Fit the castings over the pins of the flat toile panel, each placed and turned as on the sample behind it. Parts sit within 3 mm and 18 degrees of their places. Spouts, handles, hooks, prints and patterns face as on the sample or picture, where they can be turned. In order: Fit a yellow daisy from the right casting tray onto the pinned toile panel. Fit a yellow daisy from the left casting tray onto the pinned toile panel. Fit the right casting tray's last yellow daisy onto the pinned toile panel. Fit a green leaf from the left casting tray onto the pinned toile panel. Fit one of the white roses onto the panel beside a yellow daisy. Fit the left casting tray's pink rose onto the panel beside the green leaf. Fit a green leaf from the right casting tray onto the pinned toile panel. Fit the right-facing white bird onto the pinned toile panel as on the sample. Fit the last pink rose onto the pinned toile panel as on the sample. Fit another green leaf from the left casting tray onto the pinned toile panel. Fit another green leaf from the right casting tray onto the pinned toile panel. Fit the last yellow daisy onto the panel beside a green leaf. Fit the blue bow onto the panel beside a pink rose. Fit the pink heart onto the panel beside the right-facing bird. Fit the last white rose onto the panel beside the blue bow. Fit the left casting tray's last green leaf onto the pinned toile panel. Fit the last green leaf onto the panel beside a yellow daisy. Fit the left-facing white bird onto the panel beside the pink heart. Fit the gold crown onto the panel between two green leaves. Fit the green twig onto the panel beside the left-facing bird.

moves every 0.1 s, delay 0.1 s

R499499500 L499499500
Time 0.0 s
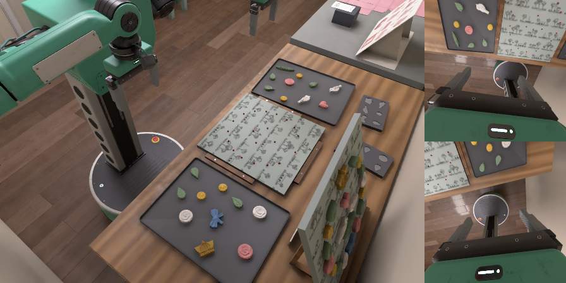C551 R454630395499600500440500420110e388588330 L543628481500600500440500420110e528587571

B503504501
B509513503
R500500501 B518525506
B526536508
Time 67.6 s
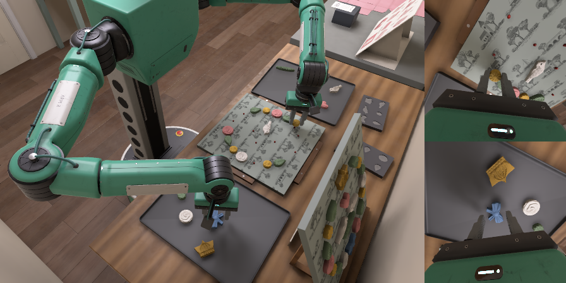C551 R506696343500600500400500505049e414626334 L579694433500600500400500509027e584615522

hold
hold
hold
R501498502 L501499502
hold
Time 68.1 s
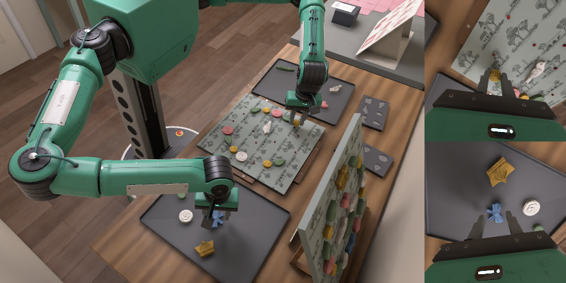C551 R506696343500600500400500505049e414626334 L579694433500600500400500509027e584615522

L500500502
hold
hold
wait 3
R500504502 L499503500
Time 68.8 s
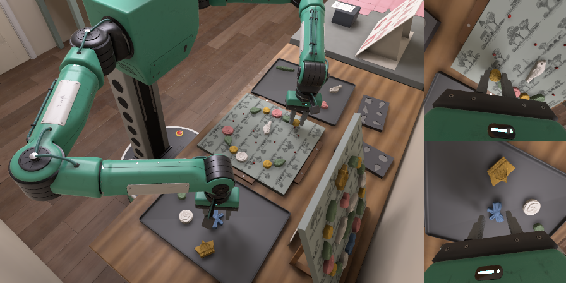C551 R507696343500600500400500505049e415626334 L579694433500600500400500509027e584615523

R500509503500499500500 L498506499
R500511503 L499508499
R499510502 L499507500
R499508501 L499506501e499500495
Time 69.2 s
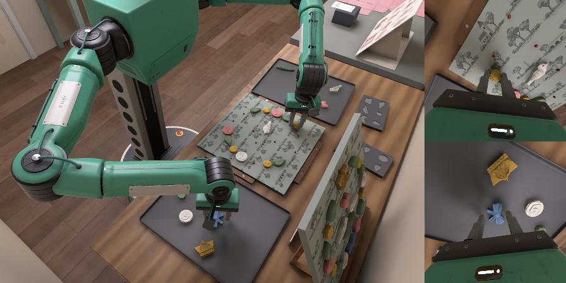C551 R507699343500600500400500504049e415628334 L579696432500600500400500509027e584616522

R500505501500500500460e504499500 L499504502e499500495
R500502501500500500460 L500503501
R500499501500500500463 L500502501
hold
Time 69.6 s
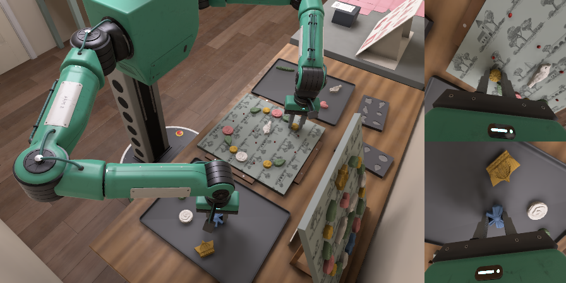C551 R507702343500600500400500504033e416628334 L578699432500600500400500509027e584617521

hold
L499500502500500500510
hold
L500500501
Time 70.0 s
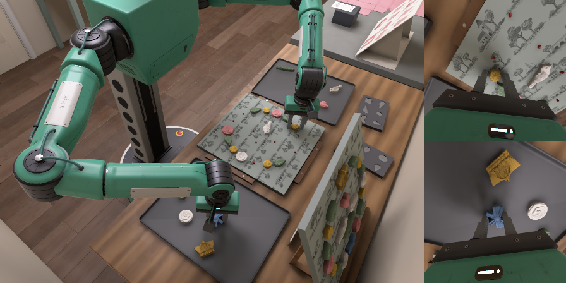C551 R507702343500600500400500504032e416628334 L578699432500600500400500509037e584617521

hold
R499495501 L500496501
R499488501 L499491501
R500482505500497499500 L501486503500498500500
R502479512500492499500 L504485506500496500500
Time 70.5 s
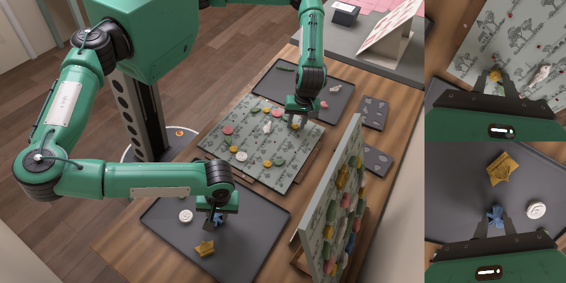C551 R507700343500600500400500504032e415627334 L579698432500600500400500509037e584616521

R503480523499484500500 L509486511500492500510
R505484535499475501500 L515488516500486500500
R507488545500467501500 L520491520500482500500
R508492550500463500500 L523494522500480500500e502497519
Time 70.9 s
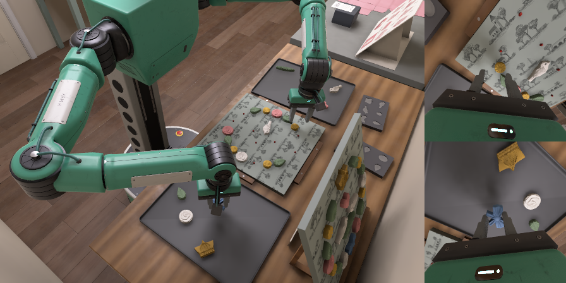C551 R508693352500600499402500481032e417625334 L582692436500600500400500497047e585614526

R508496552500461500500 L524497522500479500500e501496518
R507498553501461500500e528498502 L523498522500478500500
R507499552501461500500 L523500523500478500500
R508498552500461500500 L523501523500479500500
